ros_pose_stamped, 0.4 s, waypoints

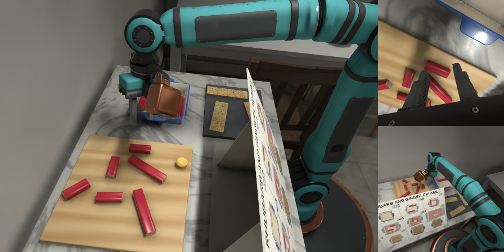R 635 147 98, 3 21 -98, -73 -66 -16, 38. Base. Camera 466 681 606, 5 -72 -69, -99 -15 7
pose: {position: {x: 0.6352, y: 0.1466, z: 0.0976}, orientation: {x: -0.911, y: 0.399, z: 0.030, w: 0.102}}
gripper: {position: 0.0377}
base: {forward: 0.0000, left: 0.0000, turn_left: 0.000}

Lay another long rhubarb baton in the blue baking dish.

pose: {position: {x: 0.6195, y: 0.2344, z: 0.0833}, orientation: {x: -0.960, y: 0.244, z: 0.125, w: 0.047}}
base: {forward: 0.0001, left: 0.0000, turn_left: 0.000}
